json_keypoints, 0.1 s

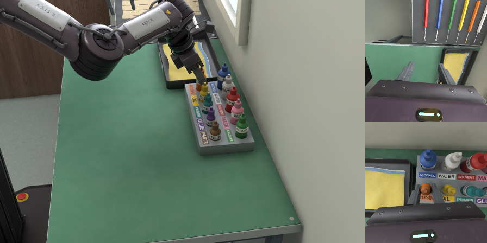R 582 2 868, 42 6 -91, 14 -99 0, 27. L 373 332 950, 21 -1 -98, 98 0 21, 60. Base. Camera 383 -1126 1610, 10 78 -62, 99 -13 -1
{"right": {"points": [532.1, -4.6, 976.5, 578.8, 25.3, 867.6, 585.2, -20.9, 867.6]}, "left": {"points": [347.9, 333.1, 1067.6, 411.8, 332.5, 958.4, 333.5, 332.1, 941.9]}, "base": [0.0, 0.0, 0.000]}

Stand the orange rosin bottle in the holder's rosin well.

{"right": {"points": [531.8, -4.7, 971.5, 578.9, 23.7, 862.7, 584.9, -19.1, 862.7]}, "base": [-0.1, -0.1, 0.000]}
